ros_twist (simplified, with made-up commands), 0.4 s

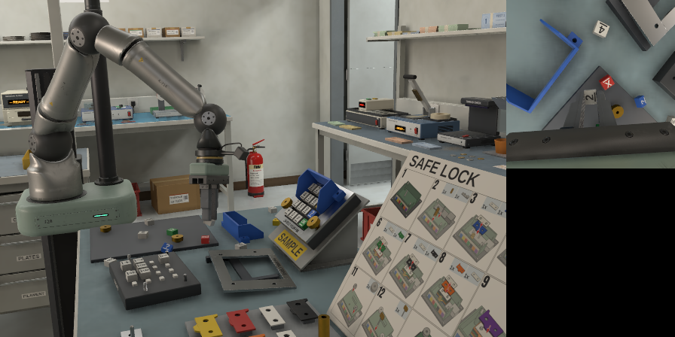R 464 359 59, 21 -11 -97, 73 -65 23, 17. Base. Camera 1634 120 428, -94 28 -21, 29 96 -3

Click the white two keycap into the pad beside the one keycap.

twist: {linear: {x: 0.234, y: -0.162, z: 0.013}, angular: {x: 0.44, y: -0.22, z: -0.89}}
gripper: {position: 0.008}
cmd_vel: {linear: {x: 0.000, y: 0.000}, angular: {z: 0.000}}
